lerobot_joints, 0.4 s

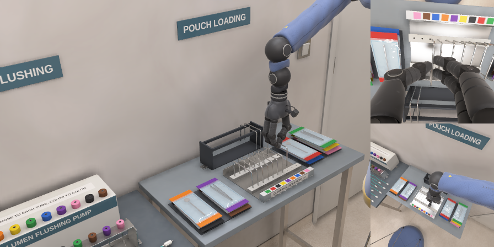R joints 101 49 -122 127 -67 -8 91, 571 -272 131, -1 0 -100, 30 95 0, 0, tips 0 -11 176, 15 11 178, -15 10 178. Torso joints 852. Base. Camera 21 936 859, 57 -69 -44, -79 -61 -6
{"j1.pos": 101.5, "j2.pos": 49.2, "j3.pos": -122.4, "j4.pos": 126.7, "j5.pos": -66.8, "j6.pos": -7.6, "j7.pos": 91.1, "grip.pos": 0, "thumb_x.pos": 0.0, "thumb_y.pos": -11.2, "thumb_z.pos": 176.1, "index_x.pos": 15.2, "index_y.pos": 10.6, "index_z.pos": 178.0, "middle_x.pos": -15.2, "middle_y.pos": 10.4, "middle_z.pos": 178.0, "t1.pos": 851.8, "forward.pos": 0.0, "left.pos": 0.0, "turn_left.pos": 0.0}

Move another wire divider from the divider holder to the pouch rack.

{"j1.pos": 100.1, "j2.pos": 48.9, "j3.pos": -122.5, "j4.pos": 126.4, "j5.pos": -66.1, "j6.pos": -8.6, "j7.pos": 91.0, "grip.pos": 0, "thumb_x.pos": 0.0, "thumb_y.pos": -3.0, "thumb_z.pos": 172.3, "index_x.pos": 15.2, "index_y.pos": 4.5, "index_z.pos": 175.5, "middle_x.pos": -15.2, "middle_y.pos": 3.9, "middle_z.pos": 175.6, "t1.pos": 851.9, "forward.pos": -0.1, "left.pos": 0.0, "turn_left.pos": 0.0}
